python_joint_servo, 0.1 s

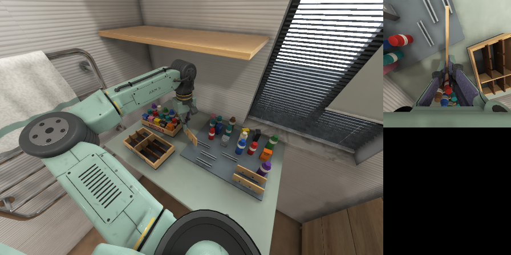R joints -77 106 79 106 -109 -96 -78, 656 168 136, -1 0 -100, -73 69 1, 4. Torso joints 551. Base. Camera 236 22 545, 70 19 -69, 26 -96 0
arm.servo_j([-1.343, 1.857, 1.383, 1.854, -1.906, -1.676, -1.368])
arm.gripper.move(0.004)
torso.move(0.551)
base.move(0.000, 0.000, 0.000)

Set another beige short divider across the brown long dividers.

arm.servo_j([-1.372, 1.844, 1.377, 1.847, -1.891, -1.702, -1.176])
arm.gripper.move(0.000)
